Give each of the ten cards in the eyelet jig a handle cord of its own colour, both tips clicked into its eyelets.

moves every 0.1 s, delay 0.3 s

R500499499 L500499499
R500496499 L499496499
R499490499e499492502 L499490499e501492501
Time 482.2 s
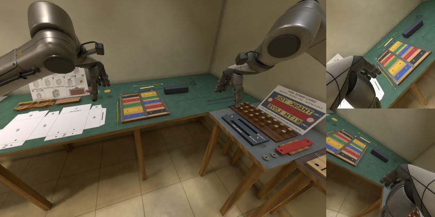C534 R557556351500600500490500599104t509490633i525612635m507613635r489613631e632543298 L438553359500600500510500401104t509510633i525388635m506387635r489387631e369542297 E494535

R499483498e499484502 L499483498e500484500
R499480498e500481501 L500480498e500481501
R500484498e499486501 L500485498e500486501
R500492499e500495501 L500492499
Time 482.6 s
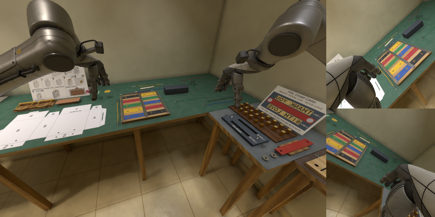C534 R556556351500600500490500599104t509490633i525612635m507613635r489613631e632544298 L438553359500600500510500401104t509510633i525388635m506387635r489387631e369543297 E494535

Re499499501
hold
hold
hold
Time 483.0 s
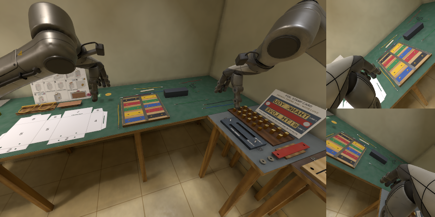C534 R557556351500600500490500599104t509490633i525612635m507613635r489613631e632543298 L438553359500600500510500401104t509510633i525388635m506387635r489387631e369542297 E494535

hold
Li499500500m500507500r500502500
Li496500500m499528494r499521500
Li493500500m499554474r499555485
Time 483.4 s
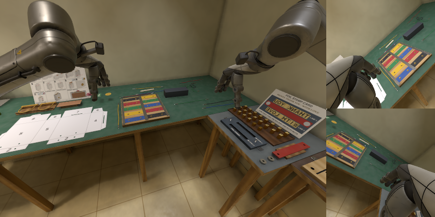C534 R557556351500600500490500599104t509490633i525612635m507613635r489613631e633542298 L438553359500600500510500401104t509510633i525388635m506387635r489387631e369542297 E494535

Li493500500m500554451r500563458
Lr501543444
Lr502515458
Lm501502492
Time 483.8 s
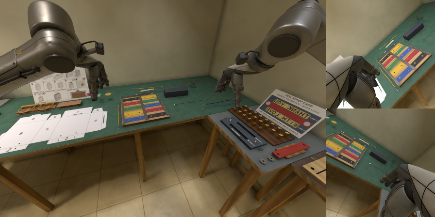C534 R557556351500600500490500599104t509490633i525612635m507613635r489613631e633542298 L438553359500600500510500401084t509510633i519388635m506432619r487429624e369542297 E494535

Lm501501494r501500494
Lr500500498
Ri499500500m500493500r500499500
Ri496500500m499472494r499479500
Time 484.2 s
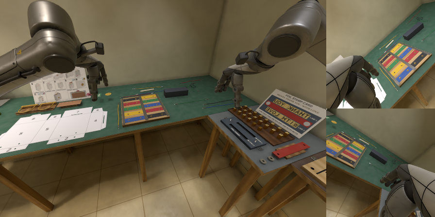C534 R557556351500600500490500599104t509490633i525612635m507613635r489613631e633542298 L438553359500600500510500401074t509510633i517388634m507453583r490457572e369542297 E494535

Ri493500500m499446474r499445485
Ri493500499m500445451r500437458
Rm501467458r501457444
Ri498502499m501490477r502485458
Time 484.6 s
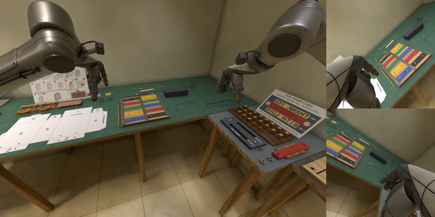C534 R557556351500600500490500599096t509490633i522612635m506592632r488599632e633542298 L438553359500600500510500401074t509510633i517388634m507453581r489457572e369542297 E494535

Rm501498492
Rm500499494r501500494
Rr500500498
B503500501
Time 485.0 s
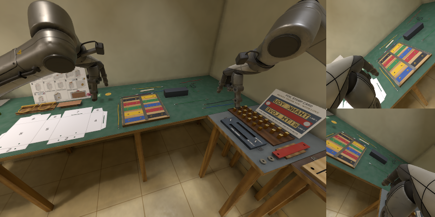C534 R557556351500600500490500599072t509490633i517609635m507547585r489543574e633542298 L438553359500600500510500401074t509510633i517388634m507453581r489457572e369542297 E494535

B507500502
B513499503
B519499504
B526498505
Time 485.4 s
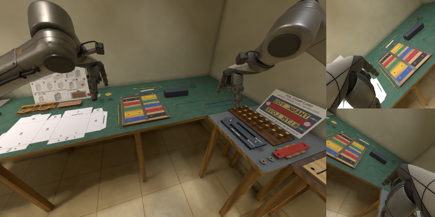C534 R557556351500600500490500599072t509490633i517609635m507547581r489543572e633543298 L438553359500600500510500401074t509510633i517388634m507453581r489457572e369542297 E494535

B531498507
B536498508
B540498509
B544498510
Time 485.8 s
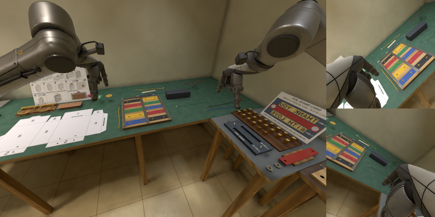C534 R557556352500600500490500599072t509490633i517609635m507547580r489543572e632543298 L438553360500600500510500401074t509510633i517388634m507453581r489457572e369542298 E494535

B548498511
B551498512
L499500499 B554497512
B556497513
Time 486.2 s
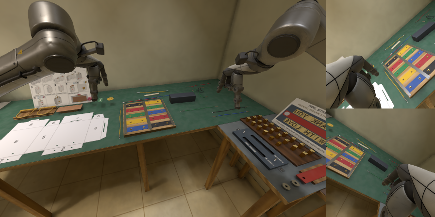C534 R557556352500600500490500599072t509490633i517609635m507547580r489543572e633543295 L438553359500600500510500401074t509510633i517388634m507453581r489457572e370542296 E494535

B558497513
B559497514
B560497513
B559497513
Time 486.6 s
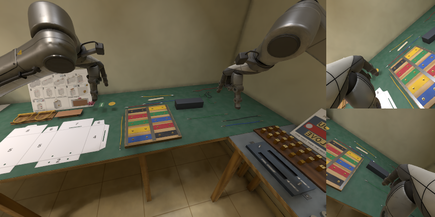C534 R557556351500600500490500599072t509490633i517609635m507547580r489543572e632543298 L438553359500600500510500401074t509510633i517388634m507453581r489457572e369542297 E494535

B558497513
B556497513
B554497512
B552498512
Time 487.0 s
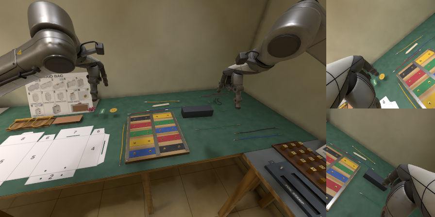C534 R557556351500600500490500599072t509490633i517609635m507547580r489543572e633542294 L438553359500600500510500401074t509510633i517388634m507453581r489457572e370542294 E494535

B549498511
B544498510
B540498509
B536498509
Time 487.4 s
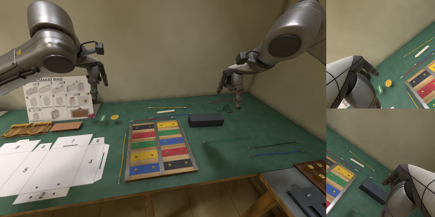C534 R557556351500600500490500599072t509490633i517609635m507547580r489543572e633542294 L438553359500600500510500401074t509510633i517388634m507453581r489457572e370542295 E494535

B531498507
B525498506
B520499504
B514499503
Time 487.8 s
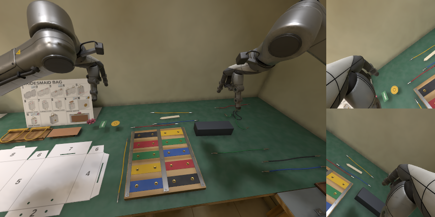C534 R557556351500600500490500599072t509490633i517609635m507547580r489543572e633542297 L438553359500600500510500401074t509510633i517388634m507453581r489457572e369542296 E494535

B508500502
hold
hold
hold
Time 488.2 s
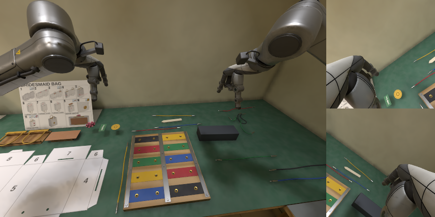C534 R557556351500600499490501599072t509490633i517609635m507547580r489543572e633542296 L438553359500600500510500401074t509510633i517388634m507453581r489457572e369542296 E494535

hold
hold
E501505
E506523
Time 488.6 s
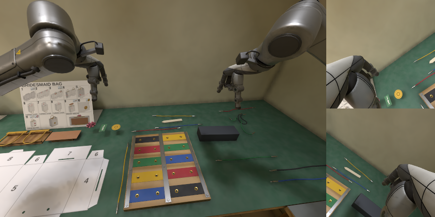C534 R557556351500600500490500599072t509490633i517609635m507547580r489543572e633542298 L438553359500600500510500401074t509510633i517388634m507453581r489457572e369542297 E494535

E512546
E515559
E513549
hold
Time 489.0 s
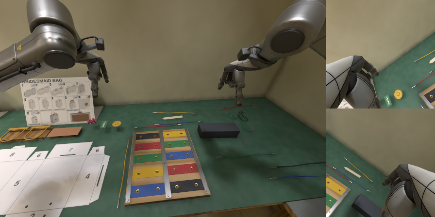C537 R558555351500600500491500600072t509490633i517609635m507547580r489543572e633541297 L440552360500600500509500400074t509510633i517388634m507453581r489457572e370541299 E495537

hold
hold
hold
hold
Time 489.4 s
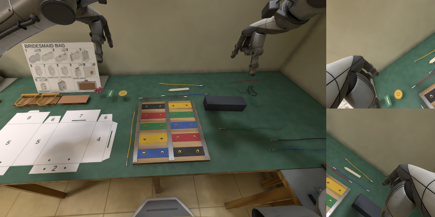C548 R564551350500600500496500600072t509490633i517609635m507547580r489543572e637537292 L447548365500600500504500400074t509510633i517388634m507453581r489457572e374537307 E498548

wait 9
R496500498499500502500
R489501498498501506500e499502503
R481502498497502511500e499502503
R474502497495502516500e497501504
R467502496492504522500e498501503
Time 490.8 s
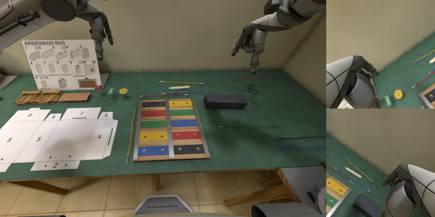C548 R563551350498600499496501600072t509490633i517609635m507547580r489543572e637538292 L447548365500600500504500400074t509510633i517388634m507453581r489457572e374537308 E498549

R460500495489506527500e498503504
R455497494485509532500e498503504
R451492495481512537500e498504504
R450484497476516541500e497504505
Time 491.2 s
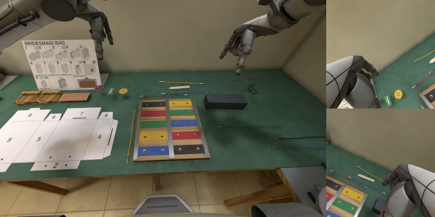C548 R548552348467594489501512599072t509490633i517609635m507547580r489543572e636538294 L447548365500600500504500400074t509510633i517388634m507453581r489457572e374537308 E498549

R453477501470519543500e497506506
R458470509463523546500e496504506
R465466521457526548500e497506506
R476465535452530549500e496504506
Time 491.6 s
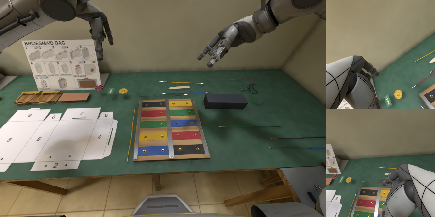C548 R526545347421556476505546588072t509490633i517609635m507547580r489543572e634538296 L447548365500600500504500400074t509510633i517388634m507453581r489457572e374537308 E498549

R490468549447533549500e496505506
R503474565442535550500e494507509
R513484580438536552500e489508515
R521497593435537555500e484509521
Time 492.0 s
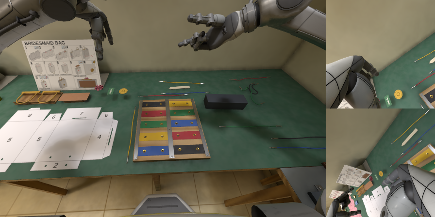C548 R515530359401490496489587549072t509490633i516609635m507547580r489543572e633539297 L447548365500600500504500400074t509510633i517388634m507453581r489457572e374537308 E498549

R529514598435538556500e479510525
R530531599436538556500
R519540595439537557500
R501546585443536556500
